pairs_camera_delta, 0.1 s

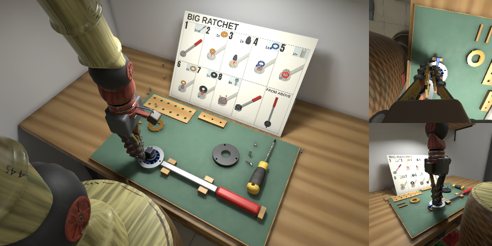R -131 78 720, 6 67 74, 33 -72 61, 6. Camera 654, -6 -66 -75

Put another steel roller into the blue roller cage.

position x=+0 y=-1 z=+2 rotation rx=+0.1 ry=+0.0 rz=+0.0 grip=-6
